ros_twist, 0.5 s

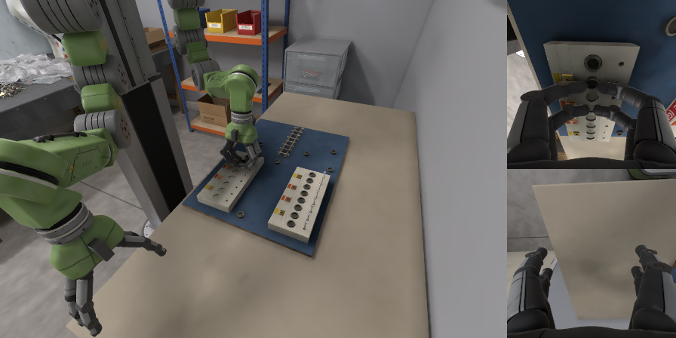R 403 -501 91, 18 0 -98, 0 100 0, 126, tips 18 -74 147, 18 74 147, -18 74 147, -18 -74 147. L 404 -69 36, 0 -17 -98, 100 1 0, 13, tips 18 15 130, 18 -14 131, -18 -10 129, -18 11 129. Base. Camera 708 -557 516, -35 67 -66, 90 44 -3

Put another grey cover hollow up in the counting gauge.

right_twist: {linear: {x: 0.000, y: 0.000, z: 0.000}, angular: {x: 0.00, y: 0.00, z: 0.00}}
right_gripper: {position: 0.126}
right_thumb: {thumb_x: 0.000, thumb_y: 0.000, thumb_z: 0.000}
right_index: {index_x: 0.000, index_y: 0.000, index_z: 0.000}
right_middle: {middle_x: 0.000, middle_y: 0.000, middle_z: 0.000}
right_ring: {ring_x: 0.000, ring_y: 0.000, ring_z: 0.000}
left_twist: {linear: {x: 0.000, y: 0.000, z: -0.001}, angular: {x: 0.00, y: 0.00, z: 0.00}}
left_gripper: {position: 0.012}
left_thumb: {thumb_x: 0.000, thumb_y: 0.004, thumb_z: 0.002}
left_index: {index_x: 0.000, index_y: -0.008, index_z: 0.003}
left_middle: {middle_x: 0.000, middle_y: 0.000, middle_z: 0.000}
left_ring: {ring_x: 0.000, ring_y: 0.000, ring_z: 0.000}
cmd_vel: {linear: {x: 0.000, y: 0.000}, angular: {z: 0.000}}
